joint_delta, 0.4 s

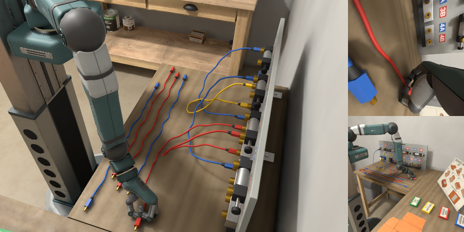R joints 40 78 99 -48 -51, 472 -366 0, -1 -60 -80, 100 -2 0, 0, tips 17 36 104, 20 52 106, 7 43 71. Torso joints 862. Base. Camera 694 -741 874, -21 67 -71, 95 30 0

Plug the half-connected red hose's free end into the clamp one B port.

R500492510499499500t504522486i505479485m500500496
